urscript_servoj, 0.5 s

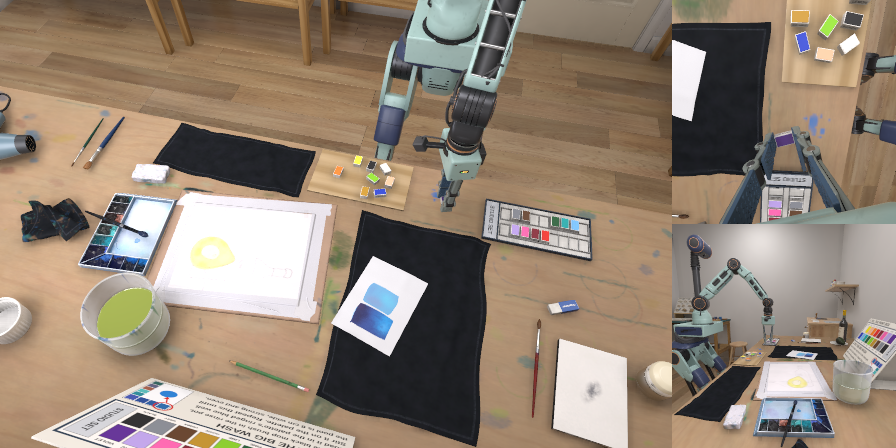R joints -24 38 -20 106 19 39 64, 503 73 75, 0 0 -100, -95 -32 0, 29. Torso joints 327. Base. Camera 1176 5 936, -52 -16 -84, -26 97 -2
servoj([-0.4230, 0.6593, -0.3453, 1.8574, 0.3347, 0.6859, 1.1233])
rq_move(201)
set_torso([0.327])
set_base([0.000, 0.000, 0.0000])

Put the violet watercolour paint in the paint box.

servoj([-0.6688, 0.7460, -0.4065, 1.7124, 0.4057, 0.7704, 1.5629])
rq_move(220)
